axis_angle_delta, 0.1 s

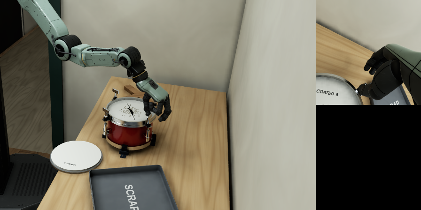R 693 -468 1000, 0 0 -100, 88 -47 0, 40, tips 21 26 149, 31 85 150, 8 86 150, -14 49 79. Base. Camera 498 -1891 1848, 12 86 -49, 99 -9 9

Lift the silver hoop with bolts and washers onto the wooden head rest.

position: -0.3 -0.3 0.7; rotation: -0.02 -0.29 -0.96 0.2; gripper: 3.6; thumb: 0.0 0.4 -0.1; ring: 0.0 0.0 0.0
base: 0.0 0.0 0.0
